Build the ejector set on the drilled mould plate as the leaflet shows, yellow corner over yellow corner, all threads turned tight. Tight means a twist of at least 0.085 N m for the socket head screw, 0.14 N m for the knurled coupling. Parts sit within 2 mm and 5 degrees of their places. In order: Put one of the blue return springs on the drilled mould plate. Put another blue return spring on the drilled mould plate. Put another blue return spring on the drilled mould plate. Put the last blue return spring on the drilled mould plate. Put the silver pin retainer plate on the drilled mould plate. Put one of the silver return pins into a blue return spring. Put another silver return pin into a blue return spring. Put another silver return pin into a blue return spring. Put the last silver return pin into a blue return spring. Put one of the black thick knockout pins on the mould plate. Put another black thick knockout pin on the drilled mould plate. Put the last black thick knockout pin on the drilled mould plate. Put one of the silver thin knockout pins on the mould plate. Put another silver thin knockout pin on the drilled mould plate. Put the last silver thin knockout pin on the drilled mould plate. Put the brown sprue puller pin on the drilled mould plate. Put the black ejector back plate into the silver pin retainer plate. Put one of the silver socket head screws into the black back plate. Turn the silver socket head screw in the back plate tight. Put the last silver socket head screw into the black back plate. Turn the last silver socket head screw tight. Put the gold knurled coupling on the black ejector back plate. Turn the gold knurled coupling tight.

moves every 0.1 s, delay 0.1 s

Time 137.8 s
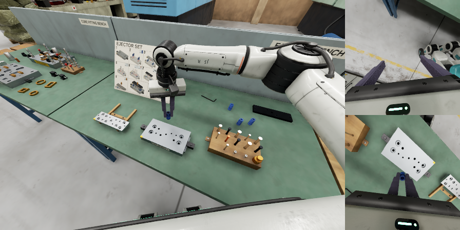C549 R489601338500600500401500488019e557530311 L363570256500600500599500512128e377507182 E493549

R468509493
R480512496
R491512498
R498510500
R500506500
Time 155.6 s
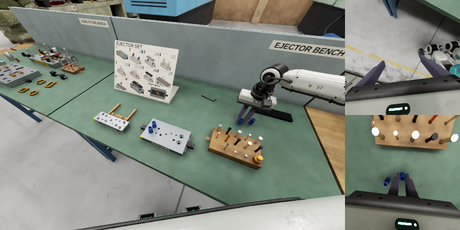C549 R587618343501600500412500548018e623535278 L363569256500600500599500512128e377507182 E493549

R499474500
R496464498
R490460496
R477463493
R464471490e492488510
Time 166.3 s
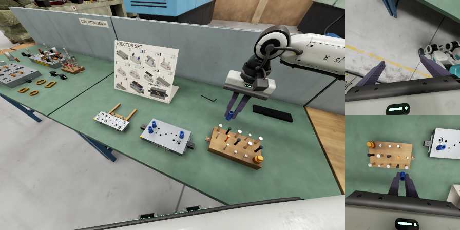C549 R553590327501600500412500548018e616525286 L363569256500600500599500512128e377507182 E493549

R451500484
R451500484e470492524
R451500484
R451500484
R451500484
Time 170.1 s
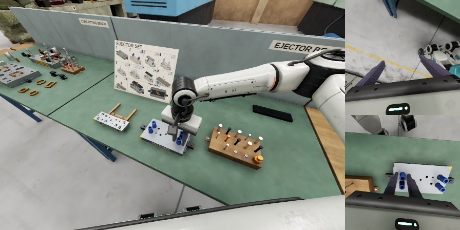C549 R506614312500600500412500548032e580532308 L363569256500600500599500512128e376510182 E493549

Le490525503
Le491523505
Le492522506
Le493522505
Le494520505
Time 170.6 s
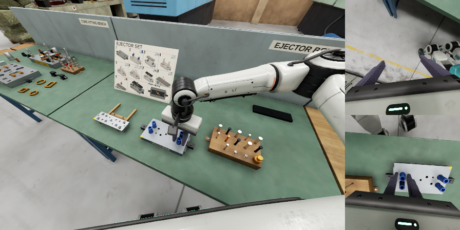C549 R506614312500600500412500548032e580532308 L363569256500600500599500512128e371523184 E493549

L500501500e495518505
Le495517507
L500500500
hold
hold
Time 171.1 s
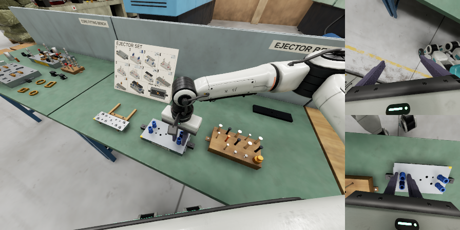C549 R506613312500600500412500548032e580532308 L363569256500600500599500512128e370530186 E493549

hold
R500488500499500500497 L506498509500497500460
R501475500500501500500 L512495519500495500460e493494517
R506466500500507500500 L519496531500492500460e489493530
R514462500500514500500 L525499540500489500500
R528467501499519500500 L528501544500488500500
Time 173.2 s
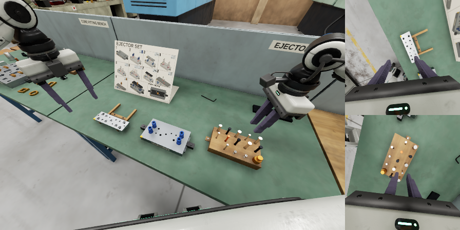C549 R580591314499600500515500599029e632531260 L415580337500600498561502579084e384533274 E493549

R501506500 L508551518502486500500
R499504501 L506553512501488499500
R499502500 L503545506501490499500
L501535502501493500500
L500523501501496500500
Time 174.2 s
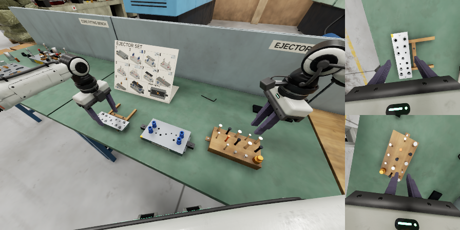C549 R581593314500600500515500599029e632530260 L419611344500600500540500591084e387541276 E493549

hold
L500507501
L500515502
L500517501
L499514500
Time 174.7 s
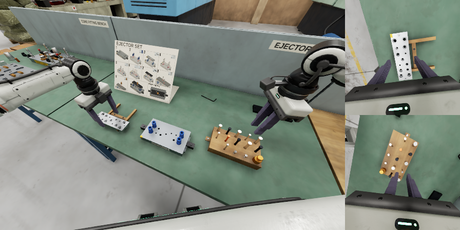C549 R581593314500600500515500599029e632530260 L419615345500600500540500591084e388544277 E493549

L499511500
L500507500
L500503500
hold
L500500500500500500460
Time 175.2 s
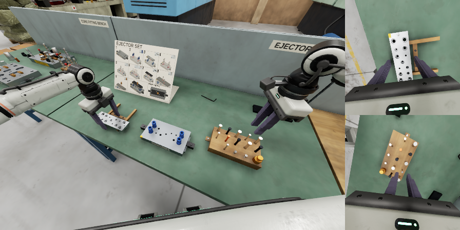C549 R581593314500600500515500599029e632530260 L419619345500600500541500591084e388545277 E493549

L500500500499500500460
L500500500499500500460
hold
L500499500501500500460
L500499500501500500490
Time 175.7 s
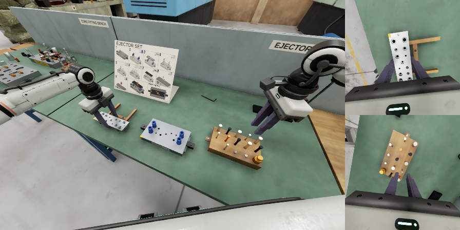C549 R581593314500600500515500599029e632530260 L419619345500600500540500591058e388545277 E493549

L500500500500500500490
L500500500500500500490
hold
hold
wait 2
L501488499
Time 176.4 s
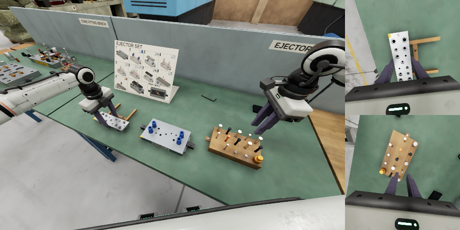C549 R581593314500600500515500599029e632530260 L419619345500600499540501591058e388545277 E493549

L504476499
L515465498
L527462493
L536470490e507487508
L541479488e509492508
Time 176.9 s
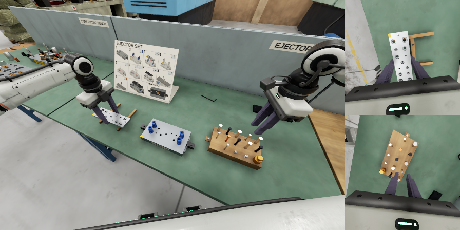C549 R581593314500600500515500599029e632530260 L427606342500600500540500592058e389540278 E493549

L544487487e512496510
L545490487e515497512
L546493487e516498512
L546494487e520498514
L545496487e522499514
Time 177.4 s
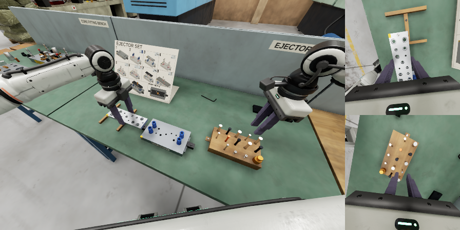C549 R581593314500600500515500599029e632530260 L452602335500600500540500592058e398538285 E493549

L545496487e524499514
L545497486e525501513
L545497486e527499513
L545497487e529500512
L543497488e530499511
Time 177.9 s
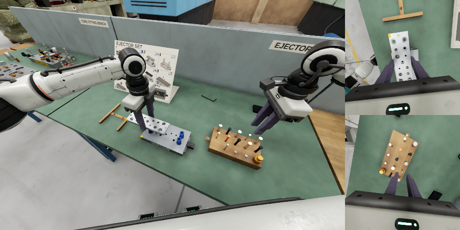C549 R581593314500600500515500599029e632530260 L477602328500600500540501592058e413539292 E493549

L536497489e525499508
L526499492e518500505
L514501496e511501503
L504504499e501501500
L500504500
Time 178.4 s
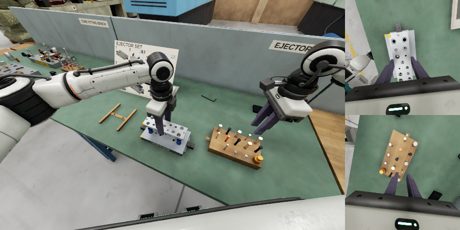C549 R581593314500600500515500599029e632530260 L491603323500600500540500591058e422540295 E493549

L499501500
hold
hold
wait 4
L501499499
L502502499
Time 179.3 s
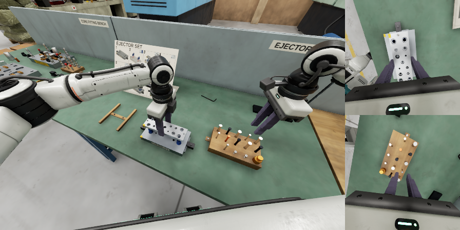C549 R581593314500600500515500599029e632530260 L491605323500600500540500591058e422541295 E493549

L502503499
L501502500
L500501500
L500500500
hold
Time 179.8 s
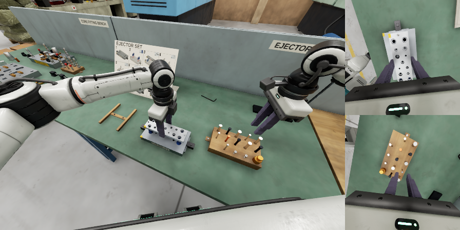C549 R581593314500600500515500599029e632530260 L492608323500600499540500591058e422542295 E493549

hold
L500501500501499500514
hold
hold
hold
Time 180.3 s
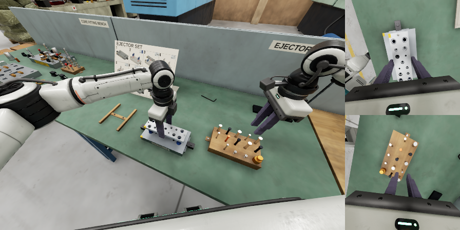C549 R581593314500600500515500599029e632530260 L492608324500600500540500592072e422542295 E493549

hold
R500500500
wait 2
R497492501 L500487500
R492485504 L498472499
R480487509 L490462497
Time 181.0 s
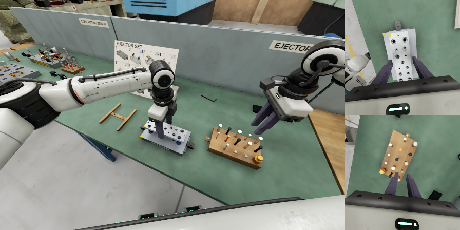C549 R580591315500600500515500599029e631529262 L492604323500600500540500592072e421539295 E493549

R467492514 L479458495
R460499517 L467464492
R458504519 L457473488e461485485
R461511517e475493534 L451482487
R468517514 L449489486
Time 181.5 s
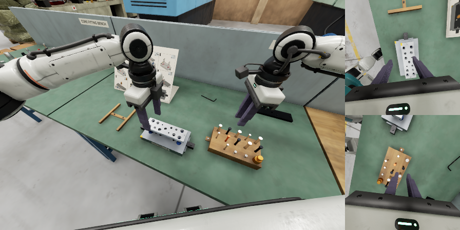C549 R561589323500600499515501599029e620524281 L475585319500600501540499592072e404530288 E493549

R481521509 L448494486
R492521503 L448498486
R498515501 L448499486
R499509500 L447500486
R500505500 L447500486
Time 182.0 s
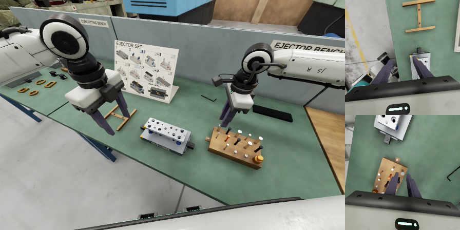C549 R553600327500600499515501599029e616527286 L446583312500600501540499592072e381532270 E493549

R500503500 L448500486
R500502500 L448500486
L448500486
L448500486
L447500486
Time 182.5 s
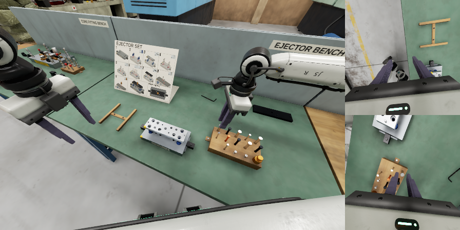C549 R553601327500600500515500599029e616527286 L417583304501600501540499592072e367534247 E493549

L447500487
L448500487
L452500487
L457500489
L468500492
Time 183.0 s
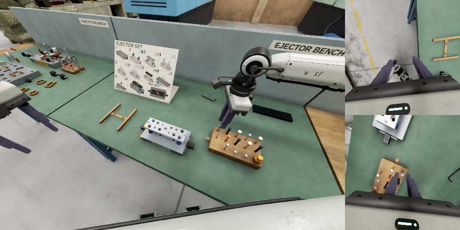C549 R553601327500600500515500599029e616527286 L388583297501600500540499592072e362534227 E493549

L480500495
L490500498
hold
hold
hold
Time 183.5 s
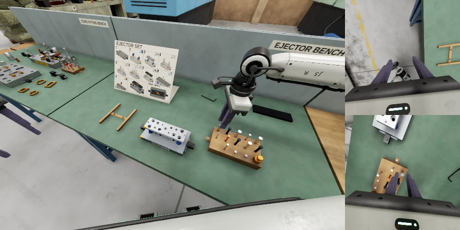C549 R553601327500600500515500599029e616527286 L381583295500600500540500592072e362534224 E493549

hold
R500505500500501500500
R500509500
R500509499
R500506500
R500503500
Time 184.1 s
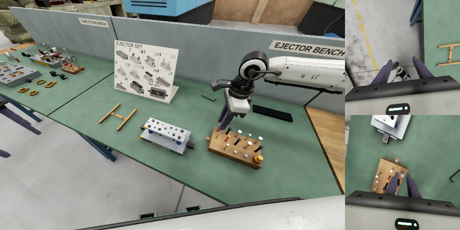C549 R553604326500600500516500599029e616528286 L381583295500600500540500592072e362534224 E493549

hold
R500500500500500500471
R500500500
hold
hold
hold
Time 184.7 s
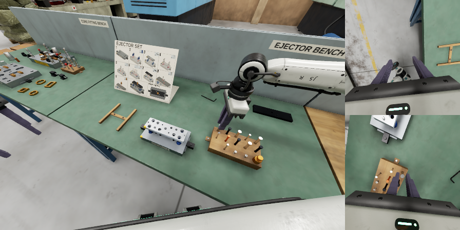C549 R553604327500600500516500599014e616528286 L381583295500600500540500592072e362534224 E493549

hold
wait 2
R500490500
R500478500
R500470500
R498467499
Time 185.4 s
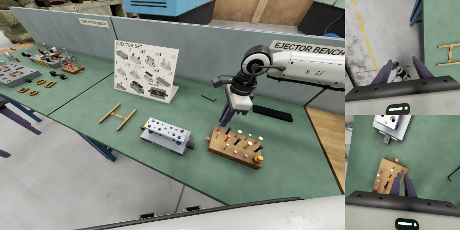C549 R553596327500600500516500599014e616526285 L381583295500600500540500592072e362534224 E493549

R488466496
R476467493e485481511
R463474489
R454483485
R449491484
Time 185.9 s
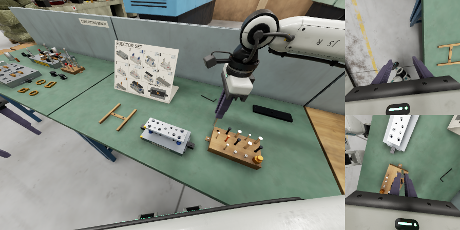C549 R538581322500600500516500599014e607517292 L381583295500600500540500592072e362534224 E493549

R447495484
R447498483
R450502484e459491518
R458507487e465493513
R469512491e473500510
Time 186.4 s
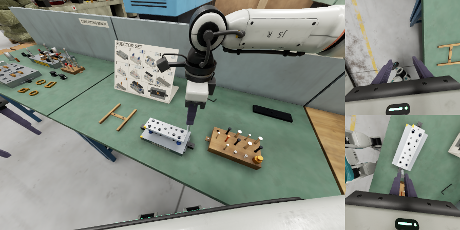C549 R511581313501600500516500599014e585513303 L381583295500600500540500592072e362534224 E493549

R484513495
R496512499
R500508500
R500504500
R500502500
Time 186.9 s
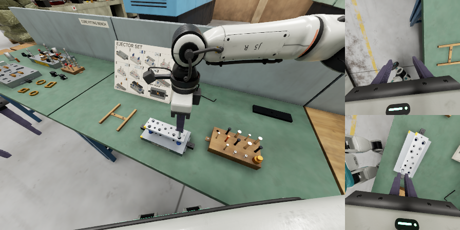C549 R506587312500600500516500599014e581515305 L381583295500600500540500592072e362534224 E493549

hold
hold
hold
R500503500
R500507500501499500500
R500508500
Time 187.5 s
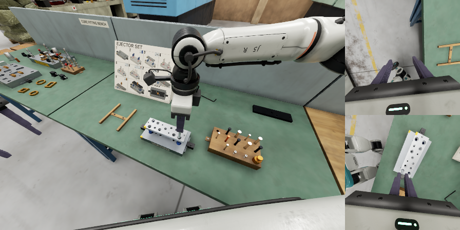C549 R506589312500600500515500599014e581516306 L381583295500600500540500592072e362534224 E493549

R500507500
hold
hold
hold
R501508500
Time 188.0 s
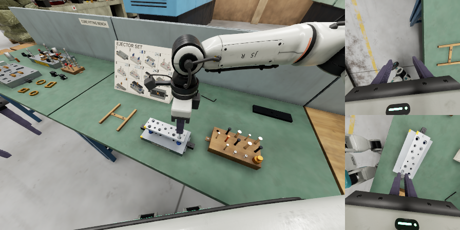C549 R506591312500600501515499599014e581517306 L381583295500600500540500592072e362534224 E493549

R501516500
R500519500
R500519500
R500519500
R500518500
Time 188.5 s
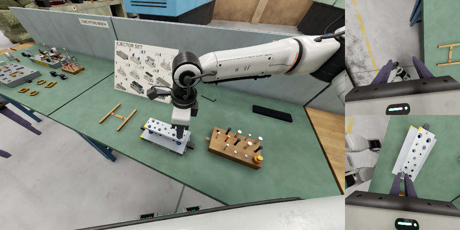C549 R507601312500600501515499599014e581522307 L381583295500600500540500592072e362534224 E493549

R500514500
R500509500500501500510
R500505500500501500507
hold
hold
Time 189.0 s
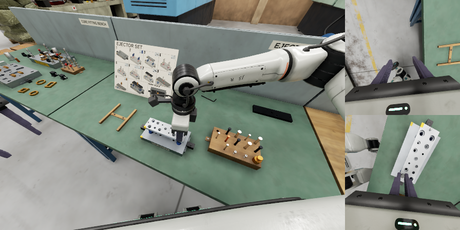C549 R506605312500600501516499599023e580524307 L381583295500600500540500592072e362534224 E493549

hold
hold
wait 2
R502489501500499500508
R507479502
R522477502
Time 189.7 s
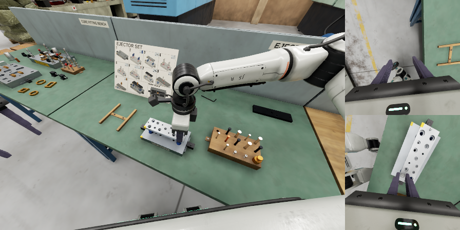C549 R507602312500600501515499599021e582522306 L381583295500600500540500592072e362534224 E493549

R538482503
R549487505e545495478
R553492505e548498473
R553496505e545503471
R554498505e541506469
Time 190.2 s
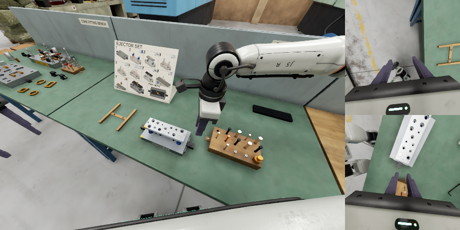C549 R531594314499600501515499599029e606520294 L381583295500600500540500592072e362534224 E493549

R555499505e539508466
R554500505e535510465
R554502506e530511465
R552504506e524509467
R542508504
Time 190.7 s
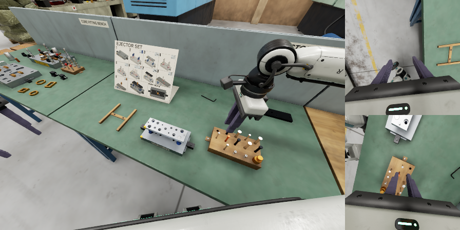C549 R561594317499600500515500599029e625526274 L381583295500600500540500592072e362534224 E493549

R529512502
R515514502
R505512501 L500500500
R500508500500501499500
R499505500
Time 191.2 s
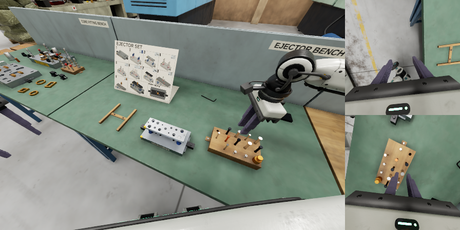C549 R572600318500600500515500599029e628529269 L381583295500600500540500592072e362534224 E493549

hold
hold
hold
R499504500
R499509500
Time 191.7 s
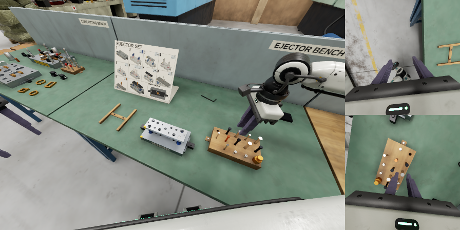C549 R571602318500600500516500599029e628529269 L381583295500600500540500592072e362534224 E493549

R499509500
R499506501
R500503501
hold
hold
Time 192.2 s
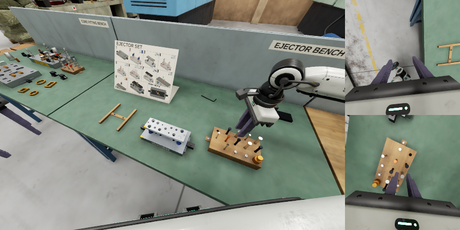C549 R571605319500600500516500599029e628530270 L381583295500600500540500592072e362534224 E493549

R500500500500500500471
hold
hold
hold
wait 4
R500490499
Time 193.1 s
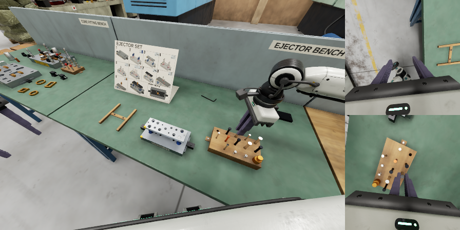C549 R571605319500600500516500599014e628530270 L381583295500600500540500592072e362534224 E493549

R500479499
R500473500
R500470500
R499467500
R495466501
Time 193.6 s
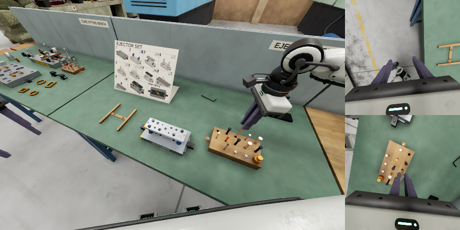C549 R571590318500600500516500599014e628527269 L381583295500600500540500592072e362534224 E493549

R481474503e489484515
R467483506
R456490508
R451494508
R449497508
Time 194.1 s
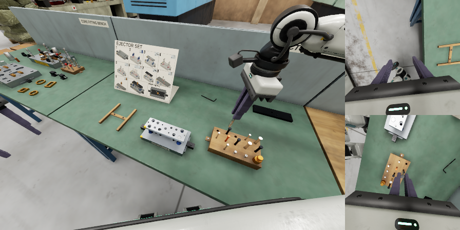C549 R552580322501600500516500599014e616518283 L381583295500600500540500592072e362534224 E493549

R449498508
R449499508
R449499509e459490526
R449500509e458491523
R449500509e456494521
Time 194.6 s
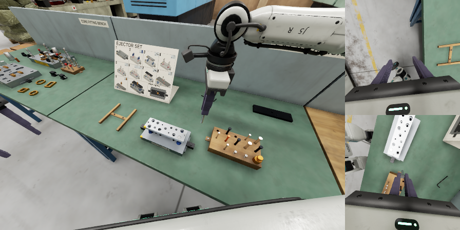C549 R524580326501600500516500599014e594513300 L381583295500600500540500592072e362534224 E493549

R449500508e455497518
R449500508e454498514
R449501508e453500511
R450501509e452500508
R450503509
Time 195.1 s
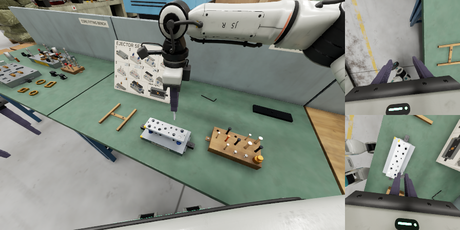C549 R496580331501600500516500599014e566513308 L381583295500600500540500592072e362534224 E493549

R452505509
R461507507
R472509505
R486510504
R496510502
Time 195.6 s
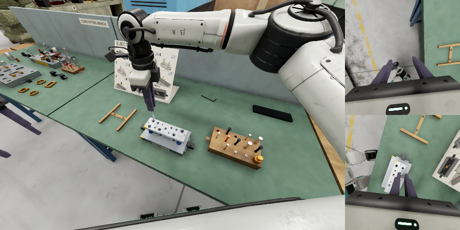C549 R477585334501600500516500599014e547516308 L381583295500600500540500592072e362534224 E493549

R500507501
R501504500
hold
R500501500
hold
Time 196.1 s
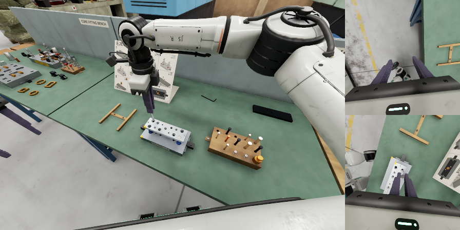C549 R477587334500600500516500599014e547517308 L381583295500600500540500592072e362534224 E493549

R500500500
R500500500
R499503500
R499507500501500500500
R499508500
R499507500
R500504500
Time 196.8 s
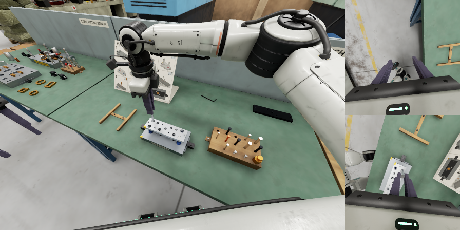C549 R476590334500600501516499599014e547519308 L381583295500600500540500592072e362534224 E493549

hold
hold
hold
R500508500
R500516500
